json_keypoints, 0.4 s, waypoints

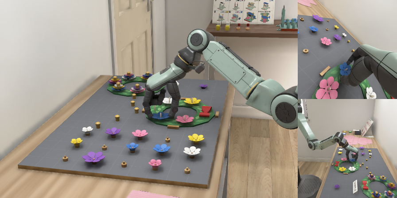R 664 -268 38, 3 1 -100, 99 17 3, 30, tips 20 22 149, 20 89 150, 8 53 88, -14 49 78. Camera 461 947 550, 18 -92 -35, -98 -18 -3
{"arm": {"points": [660.7, -269.1, 157.5, 639.3, -272.7, 36.9, 688.2, -264.2, 38.2], "thumb": [19.7, 22.1, 148.7], "index": [19.7, 88.9, 150.0], "middle": [8.1, 52.6, 87.5], "ring": [-13.5, 48.5, 77.9]}}

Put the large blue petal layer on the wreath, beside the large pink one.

{"arm": {"points": [660.4, -268.7, 160.9, 638.0, -272.4, 40.3, 688.8, -263.7, 41.6], "thumb": [19.3, 22.1, 148.5], "index": [19.7, 89.9, 150.0], "middle": [8.1, 52.5, 88.1], "ring": [-13.5, 48.5, 78.4]}}
